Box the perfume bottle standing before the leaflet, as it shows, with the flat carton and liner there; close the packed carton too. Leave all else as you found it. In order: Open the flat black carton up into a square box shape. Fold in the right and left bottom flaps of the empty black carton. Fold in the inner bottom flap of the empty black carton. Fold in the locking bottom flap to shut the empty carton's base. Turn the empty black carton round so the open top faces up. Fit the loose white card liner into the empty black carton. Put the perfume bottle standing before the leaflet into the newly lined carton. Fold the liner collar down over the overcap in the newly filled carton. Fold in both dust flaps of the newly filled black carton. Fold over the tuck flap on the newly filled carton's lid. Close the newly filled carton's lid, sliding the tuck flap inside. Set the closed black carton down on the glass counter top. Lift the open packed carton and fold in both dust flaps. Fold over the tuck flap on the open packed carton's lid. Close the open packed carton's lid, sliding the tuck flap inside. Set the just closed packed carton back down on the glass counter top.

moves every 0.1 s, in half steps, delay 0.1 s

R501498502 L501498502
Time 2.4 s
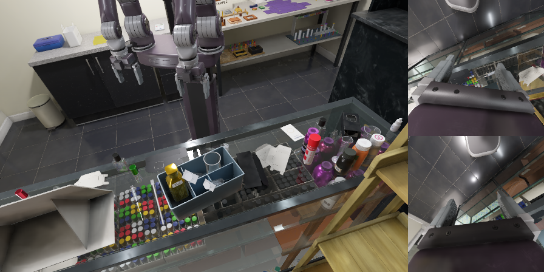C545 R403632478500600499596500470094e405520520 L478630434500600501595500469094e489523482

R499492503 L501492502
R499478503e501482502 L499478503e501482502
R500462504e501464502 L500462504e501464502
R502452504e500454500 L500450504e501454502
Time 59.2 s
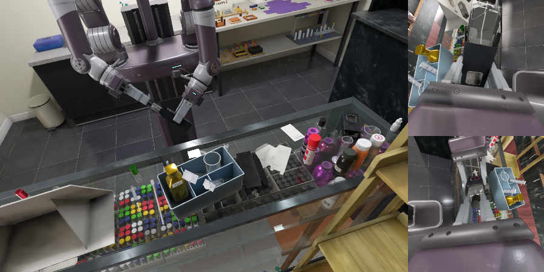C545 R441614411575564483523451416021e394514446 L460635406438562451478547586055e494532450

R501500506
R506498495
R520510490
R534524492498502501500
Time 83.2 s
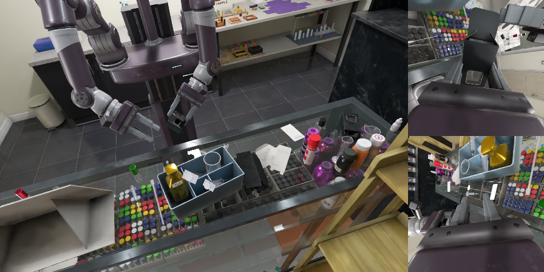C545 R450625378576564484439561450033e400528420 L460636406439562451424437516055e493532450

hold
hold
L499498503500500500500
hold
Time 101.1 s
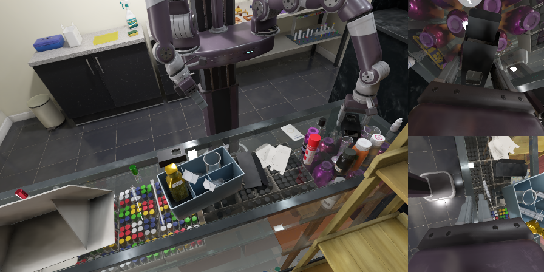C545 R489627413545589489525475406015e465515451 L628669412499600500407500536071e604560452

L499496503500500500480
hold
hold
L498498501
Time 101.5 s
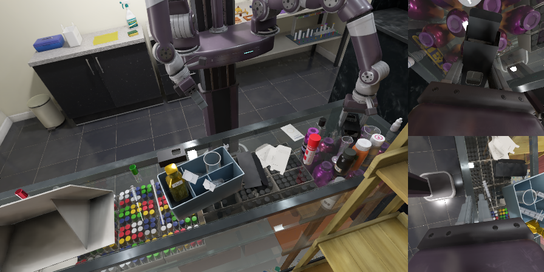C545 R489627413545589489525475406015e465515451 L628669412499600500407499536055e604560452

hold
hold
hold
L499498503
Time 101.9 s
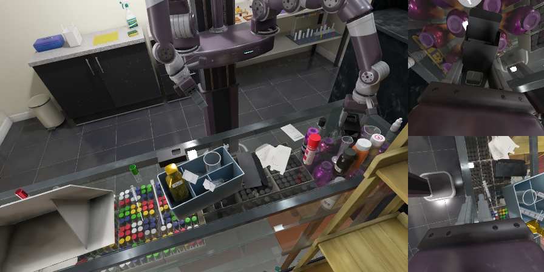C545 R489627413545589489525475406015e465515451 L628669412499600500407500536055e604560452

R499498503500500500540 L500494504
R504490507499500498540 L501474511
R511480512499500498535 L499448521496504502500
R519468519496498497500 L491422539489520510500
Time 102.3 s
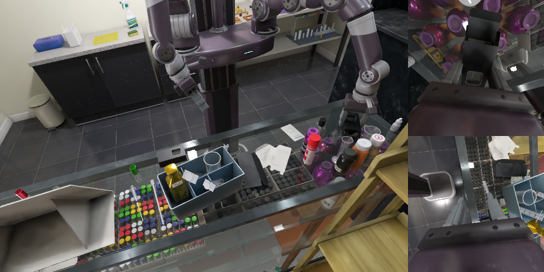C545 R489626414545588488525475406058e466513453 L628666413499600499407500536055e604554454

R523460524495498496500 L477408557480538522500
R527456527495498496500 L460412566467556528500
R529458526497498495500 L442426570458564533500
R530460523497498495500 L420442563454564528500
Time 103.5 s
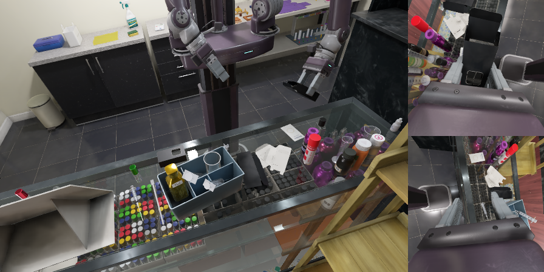C545 R511606427556581482525463411068e473503477 L577637432447572456468531590055e597529470

R551508503492496488500e512516494 L381490465478514505500e469508475
R546518499492498488500 L382490459479512504500
R541526497493498490500 L387492459483510502500
R529524496494498492500 L403490464487508502500
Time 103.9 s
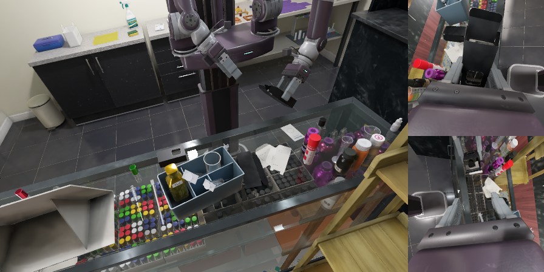C545 R522608427562575479524456413068e476507473 L553636424441564452475543587055e582531462

R521522496 L425494473492504502500
R511512499 L459494485495502503500
R504504503499500498500
hold
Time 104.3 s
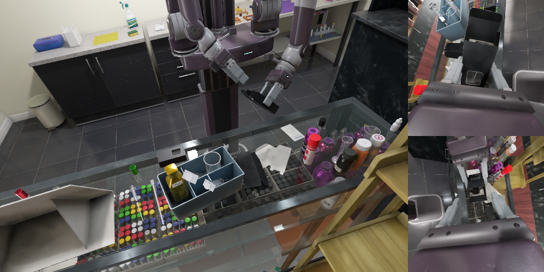C545 R525612426564573478523454414068e478509470 L541635419439561450477547586055e575531459

hold
hold
hold
R497500499
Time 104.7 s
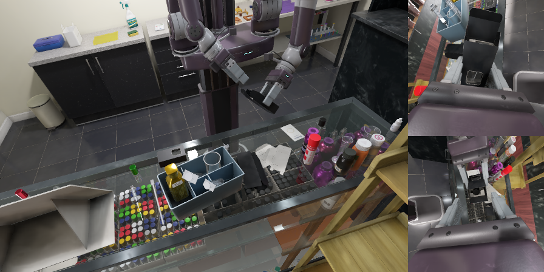C545 R525612426565573478523454414068e477509470 L541635419438561450477547585055e575532459

R496500500 L498498501
L498498501
hold
hold
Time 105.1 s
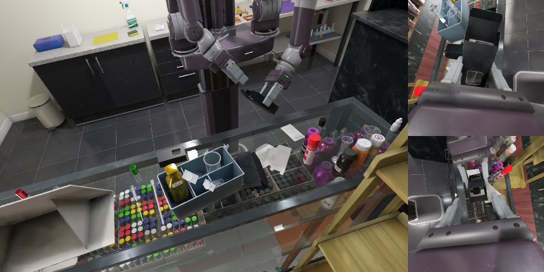C545 R525612426565573478523454414068e477510469 L541635418438561450477547585055e575532459

R512510496497498499500 L499498503
R526524489
R537538485497498499500
R543546487
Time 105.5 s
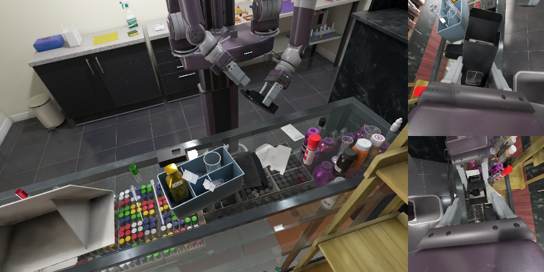C545 R528616424565572478524453415068e481513464 L541635419439561450477547585055e575532459

R534536492
R519520497
hold
R499500503500500500460
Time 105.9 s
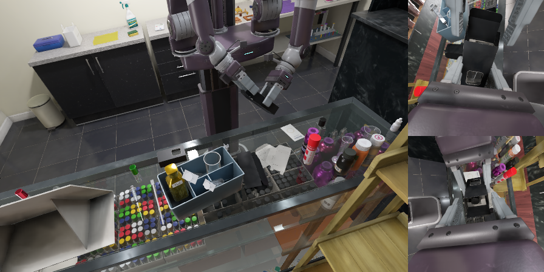C545 R535622422565572478524452415068e485518460 L541635418438561450477547585055e575532459

R497498504500500500460
R499498503500500500464
hold
R500500500499500498500
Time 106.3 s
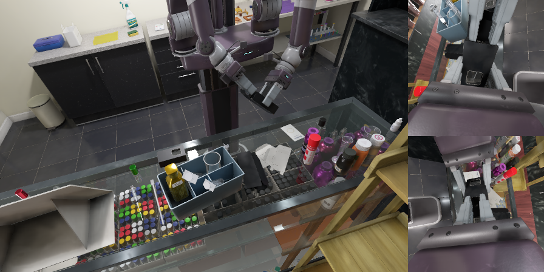C545 R534622422565572478524452415020e485518460 L541635419438561450477547585055e575532459

R494504496500496491500
R490510494503492485500
R495512496504492487500
R505510497503496492500
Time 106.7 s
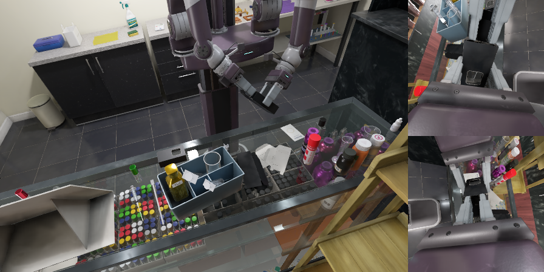C545 R533624421571568481524452416020e483521454 L541635419439561450477547585055e575532459

hold
hold
R496490506
R486476512500500500500
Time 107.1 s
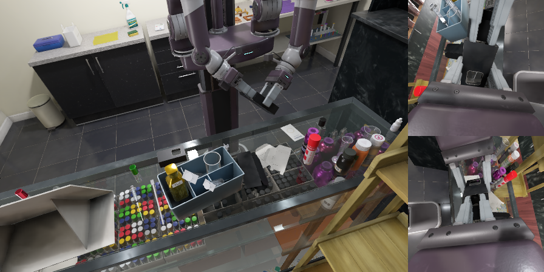C545 R534624421573567482524452416020e483521453 L541635418439561450477547585055e575532459

R463456515502496495500
R445446515504496491500 L498498501501498502500
R456458502517510489500 L498498501511488508500
R479476486531526491513 L499498503523476518500
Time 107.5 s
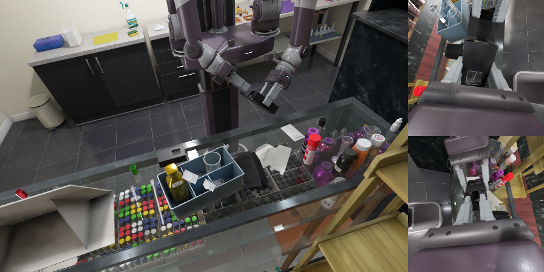C545 R526616423575564485522453415020e476516458 L541635418438561450476545586055e575532459

R493490465549540491500 L501498502536464531500
R496494448562552489500 L503498501547454539500
R496500435568558488500 L501500502551450543500
R498506429570560487500 L499498503551448543500
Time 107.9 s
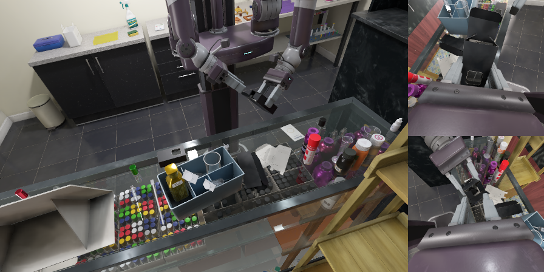C545 R524614414575564486491488401033e475517452 L541635418439561450445512583055e575532458

R502512429569560485500 L497498504551448542500
R509516430567562486500 L499496503551448542500
R519522436568560488500 L500498504551448543500
R530528444563558488500 L502498504551450542500
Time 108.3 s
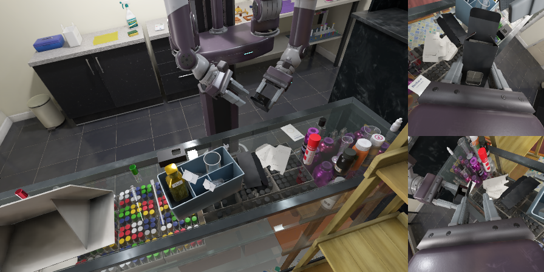C545 R526617399576564486453537420033e477523441 L540635418439561450422465552055e575531458

R537530463547544491500 L501498502542458534500
R538526478527526495500 L499498503532468527500
R526514493510512497500 L499498503517482516500
R509504500502504499500
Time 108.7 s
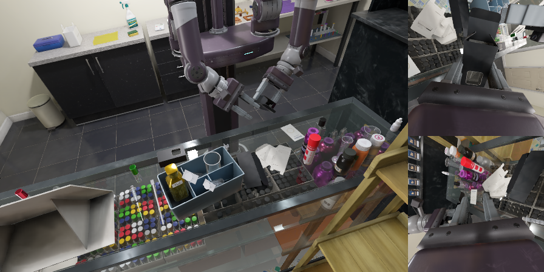C545 R533623392575564486439561449033e481528436 L541635418439561450424437517055e575531458

R500498504
L499496503500500500500
L499498503
hold
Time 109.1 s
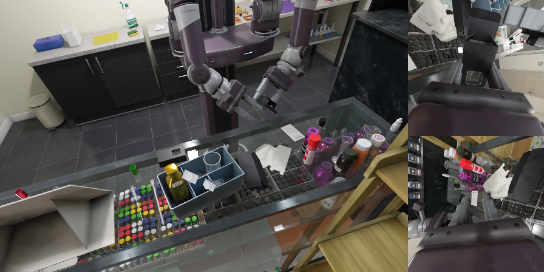C545 R534623392575564485439561450033e481528436 L541635418439561450424436515055e575531458

hold
R505502502
R529520494499500498500
R555538490
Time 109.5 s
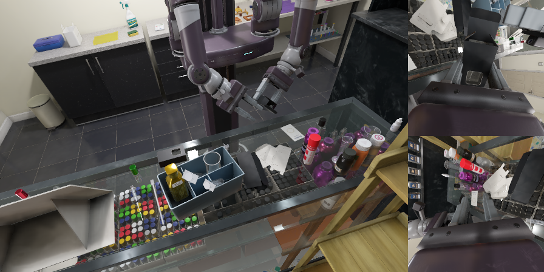C545 R535624391575564485439561449033e483530435 L541635418439561450424436515055e575531458

R570534496499498498500
R567514508
R550488519
R533474526
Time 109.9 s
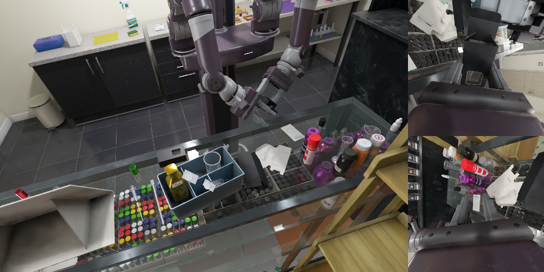C545 R548630391576563486440561449033e491534434 L541635418439561450424436515055e575531458

R516476528496498500500
R508490525494496501500
R503500519494494501500
R499502516492492502500
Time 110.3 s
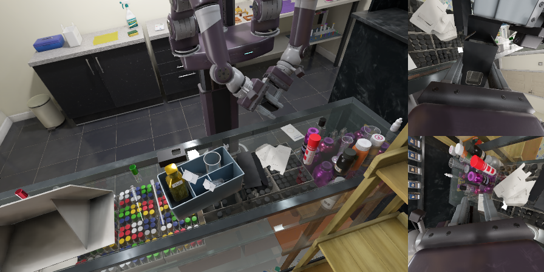C545 R551626396576563485440559446033e493531437 L541635419439561450424436515055e575531458

R498500510
hold
hold
hold
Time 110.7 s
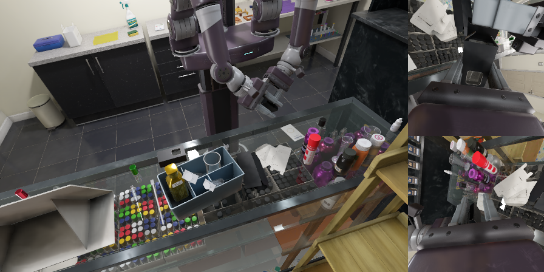C545 R551626397576563486442557442033e493531438 L541635418439561450424436515055e575531458

hold
R498502510497498499500
R498504519
R498504523496496500500
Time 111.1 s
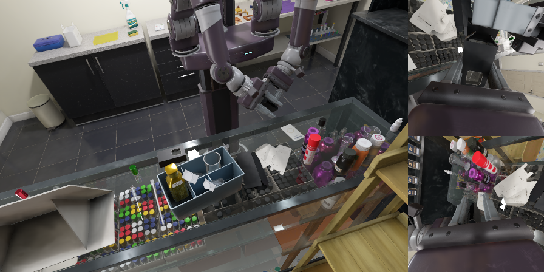C545 R551627398576563486442557441033e493531438 L541635418439561450424436515055e575532458

R498506521496496500500
R496508518494494501500
R497504515492492502500
R516480519492494502500
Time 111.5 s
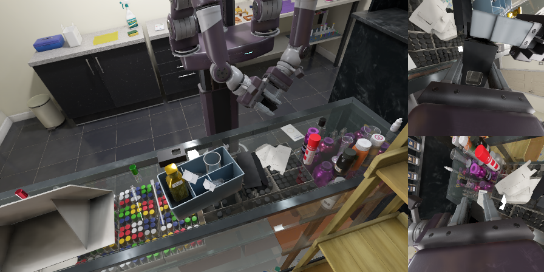C545 R551628402577563486444554437034e493531439 L540636419439562451424436515055e575532457

R536458522
R529468517504504500500
R508490507514510497500
R496504500512510496500
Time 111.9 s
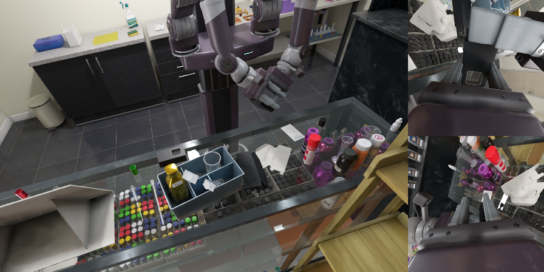C545 R556623405576563486443554438033e495527443 L541635419439561450424436515055e575531458

hold
hold
R497498504500500500481
hold
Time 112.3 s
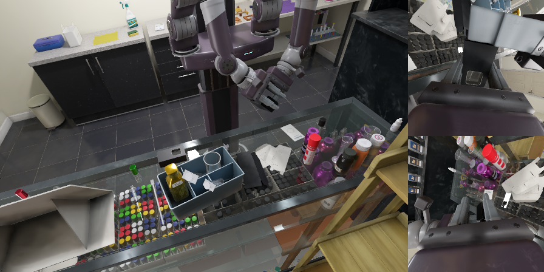C545 R555623405577562485442557442030e495528443 L541635418439561450424436515055e575531458

hold
hold
hold
R497500499498498501500
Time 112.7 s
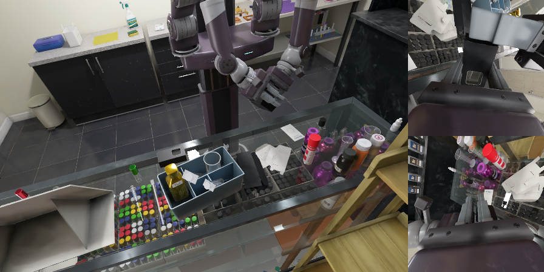C545 R555623405577563486442557442014e495528443 L541635419439561450424436515055e575532458

R496500497494496501500
R496500497
R498498501498498501500
R499498503
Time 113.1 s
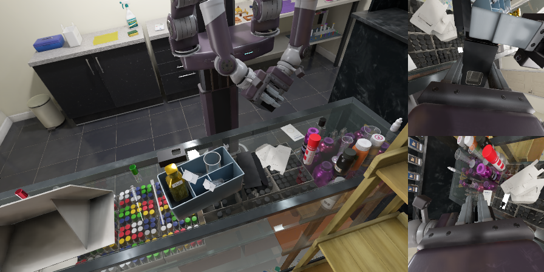C545 R555624404577563485443556439014e495528442 L541635418439561450424436515055e575531458

hold
R499498503496496500500
R501496502473478505500
R500496500453460509500
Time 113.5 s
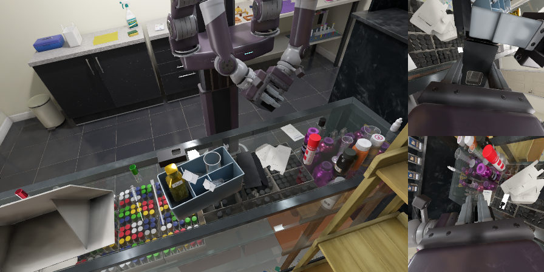C545 R555624404577563486444553436014e495528442 L541635418439561450424436515055e575531458

R496500502451458509500
R492506506467472506500
R490510507504502498500
R490510507535528493500
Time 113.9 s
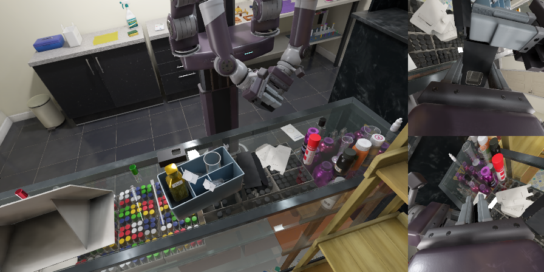C545 R554624404577563486460529413014e494529442 L541635419439561450424436515055e575531458

R496504505541534492500
R501498506535530493500
R505494509529524496500
R504494512525522496500
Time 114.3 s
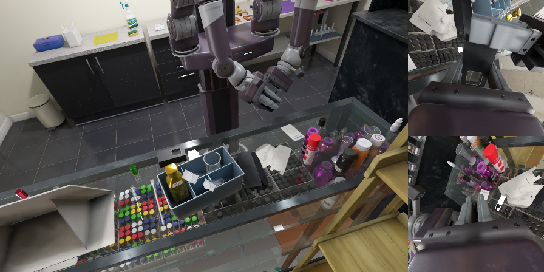C545 R554625405577563486445553435014e495528442 L541635418439561450424436515055e575531458

R501498511519516497500
R497500508512510496500
hold
R497500504
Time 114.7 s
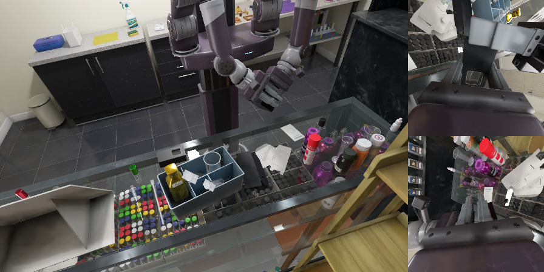C545 R554625406577562486441561448014e495528442 L541635419439561450424436515055e575532458

hold
hold
R496496497487488509500
R492490493472474519500 L504496503
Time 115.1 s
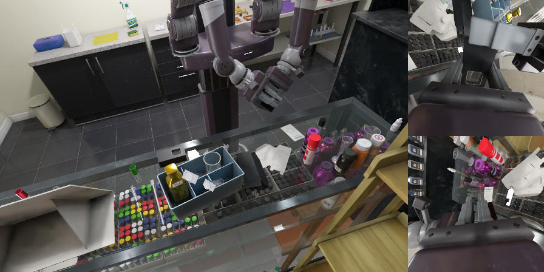C545 R554625406577563486441561447014e495528443 L541635419439561450424436515055e575532458

R477480489457458526500 L522498513501500497500
R458472492449446533500 L549500526
R431472502447440536500e470458524 L577500537504502494500
R412476512449438537500e462458526 L597502545503504489500
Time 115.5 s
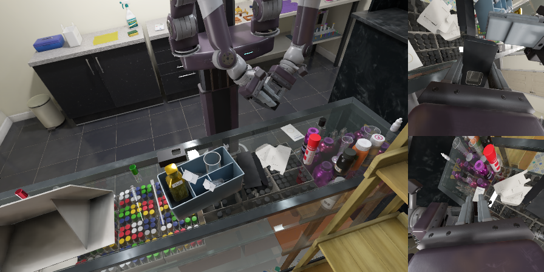C545 R548621404567573487454527416014e491521447 L547635422439562451424437515055e583530460

R399488518457442534500e456466525 L609504545504504487500
R391500524464448530540e458476524 L612508544505504484500
R388510528470452524540e457482517 L613508536508506480500
R389516530475456522540e459488512 L615510531510506479500
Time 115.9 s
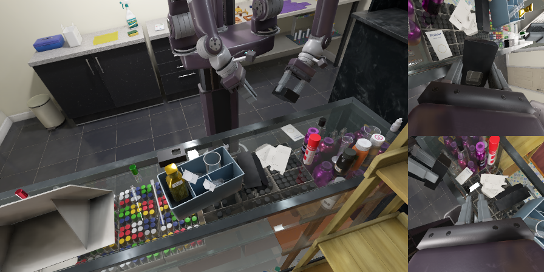C545 R527619407555583487489492401029e482515452 L570636430444569454419444516055e597528469

R392524531481462521540e461496507 L617514523511506477500
R398528530485466519540e462500501 L620516515511508474500
R415528528488472515500e468504499 L621520503513510469500
R435522522490480512500e475504495 L618524489516512465500e510504502
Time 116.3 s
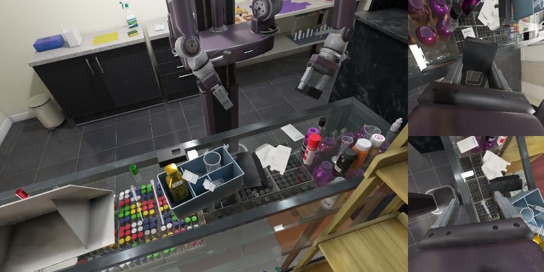C545 R506624413547588488517478404094e473515453 L594639434453580463412456517055e605528474

R463514515496490506500 L611532470519516463500
R486506507499496503500 L602538454522518460500
L589546441525520456500
L573552431525522453500
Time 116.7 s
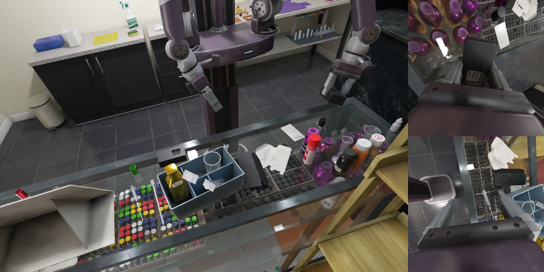C545 R500627414544589488525475406094e472515453 L616647428472594480406477524055e607537467

L556564429525520456500
L539572435521518462500
L522570455512512476500
L510560475505504488500
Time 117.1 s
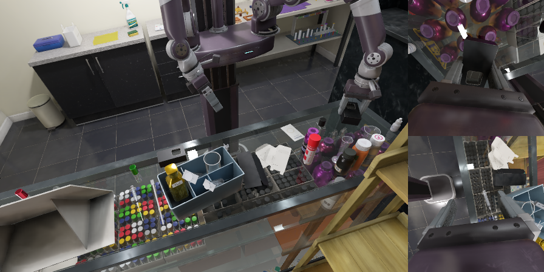C545 R500627414544589488525476406094e472515453 L627661414497600499406497535055e604554454

L502540490
L496522497499500498500
L496508500
hold
